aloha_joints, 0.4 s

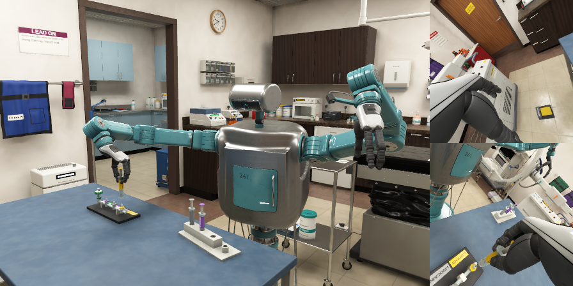R joints 112 63 -87 65 127 -98 -79, 513 -407 161, 0 1 -100, 3 100 1, 8, tips 15 35 124, 24 57 126, 6 58 125. L joints 134 60 -83 83 77 -99 38, 547 429 336, 0 0 -100, -94 -35 0, 96, tips 15 12 123, 21 -106 124, 4 -106 125. Torso joints 225. Base. Camera 1430 448 508, -88 -44 -17, -45 90 0
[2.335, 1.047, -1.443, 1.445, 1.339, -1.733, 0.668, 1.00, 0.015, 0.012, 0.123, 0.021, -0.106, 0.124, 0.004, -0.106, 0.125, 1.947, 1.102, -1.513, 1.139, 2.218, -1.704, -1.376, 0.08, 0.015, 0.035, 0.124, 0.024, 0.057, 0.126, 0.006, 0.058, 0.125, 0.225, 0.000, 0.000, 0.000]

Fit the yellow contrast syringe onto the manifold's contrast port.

[2.336, 1.047, -1.443, 1.445, 1.339, -1.734, 0.667, 1.00, 0.015, 0.012, 0.123, 0.021, -0.106, 0.124, 0.004, -0.106, 0.125, 1.939, 1.102, -1.515, 1.143, 2.209, -1.697, -1.380, 0.00, 0.017, 0.047, 0.121, 0.022, 0.050, 0.124, 0.006, 0.053, 0.123, 0.225, 0.000, 0.000, 0.000]
